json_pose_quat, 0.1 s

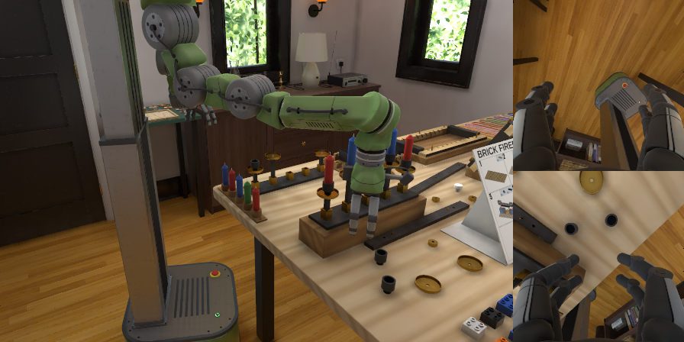R 495 -577 152, -1 0 -100, -44 -90 1, 55, tips 18 -35 146, 18 35 147, -18 36 147, -18 -35 147. L 129 465 127, 0 0 -100, 70 -71 0, 126, tips 18 74 147, 18 -74 147, -18 -74 147, -18 74 147. Base. Camera 161 -1264 599, 12 91 -40, 99 -14 -2
{"right": {"position": [0.495, -0.577, 0.152], "rotation": [0.003, 0.975, -0.224, -0.003], "gripper": 0.055, "thumb": [0.018, -0.035, 0.146], "index": [0.018, 0.035, 0.147], "middle": [-0.018, 0.036, 0.147], "ring": [-0.018, -0.035, 0.147]}, "left": {"position": [0.129, 0.465, 0.127], "rotation": [0.001, 0.926, 0.378, -0.001], "gripper": 0.126, "thumb": [0.018, 0.074, 0.147], "index": [0.018, -0.074, 0.147], "middle": [-0.018, -0.074, 0.147], "ring": [-0.018, 0.074, 0.147]}, "base": [0.000, 0.000, 0.000]}

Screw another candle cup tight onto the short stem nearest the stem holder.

{"right": {"position": [0.495, -0.578, 0.151], "thumb": [0.018, -0.036, 0.146], "index": [0.018, 0.036, 0.147]}, "left": {"position": [0.129, 0.464, 0.128]}, "base": [0.000, -0.024, 0.028]}
